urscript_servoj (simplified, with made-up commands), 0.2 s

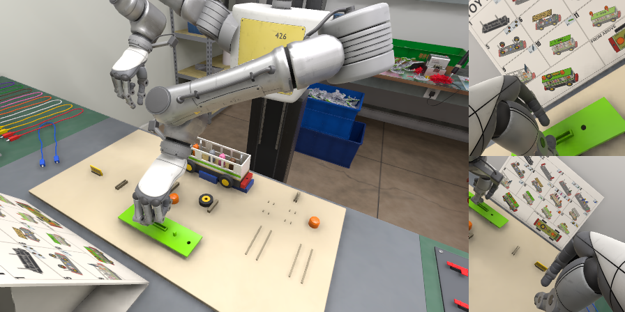R joints 117 89 -112 136 -113 58 -101, 471 -263 185, 0 0 -100, 100 0 0, 3, tips 16 37 134, 17 65 135, 7 47 80, -11 44 71. L joints 98 30 -100 83 -119 61 -88, 692 -7 61, 5 1 -100, -100 -8 -5, 6, tips 17 -34 122, 19 -67 124, 7 -47 80, -11 -43 71. Torso joints 650. Base. Camera 943 293 505, -73 -35 -59, -47 88 6
right: servoj([2.0420, 1.5466, -1.9613, 2.3742, -1.9672, 1.0131, -1.7701])
right: rq_move(249)
right: set_thumb([0.016, 0.037, 0.134])
right: set_index([0.017, 0.065, 0.135])
right: set_middle([0.007, 0.047, 0.080])
right: set_ring([-0.011, 0.044, 0.071])
left: servoj([1.7135, 0.5307, -1.7494, 1.4489, -2.0735, 1.0592, -1.5367])
left: rq_move(240)
left: set_thumb([0.017, -0.034, 0.122])
left: set_index([0.019, -0.067, 0.124])
left: set_middle([0.007, -0.047, 0.080])
left: set_ring([-0.011, -0.043, 0.071])
set_torso([0.650])
set_base([0.000, 0.000, 0.0000])

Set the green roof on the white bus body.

right: rq_move(248)
right: set_thumb([0.017, 0.037, 0.134])
left: servoj([1.6985, 0.5194, -1.7555, 1.4409, -2.0901, 1.0525, -1.5249])
left: set_thumb([0.017, -0.035, 0.122])
left: set_middle([0.007, -0.047, 0.081])
left: set_ring([-0.011, -0.043, 0.072])
set_base([0.000, 0.000, -0.0002])
